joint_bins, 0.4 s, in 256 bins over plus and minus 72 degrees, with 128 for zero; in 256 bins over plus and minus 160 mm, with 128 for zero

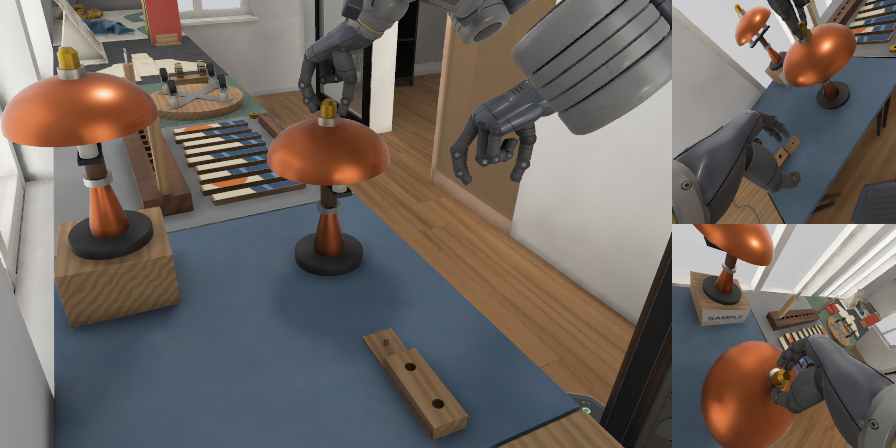R joints -3 55 -60 76 10 -98 75, 551 29 1076, 0 0 -100, 95 -32 0, 34, tips 14 22 124, 24 70 125, 7 71 125, -10 41 62, -22 40 56. L joints 45 66 -133 138 9 -100 115, 295 142 1033, 0 0 -100, -98 -20 -1, 55, tips 15 -12 124, 24 -82 126, 6 -82 126, -10 -40 66, -22 -39 59. Torso joints 750. Base. Camera 379 851 1348, 16 -85 -51, -98 -19 0

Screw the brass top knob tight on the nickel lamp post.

128 128 128 128 128 128 128 90 128 128 128 128 128 128 128 128 128 128 127 130 128 128 130 128 128 128 128 128 128 128 148 128 128 128 128 128 128 128 128 128 128 128 128 128 128 128 128 128 128 128
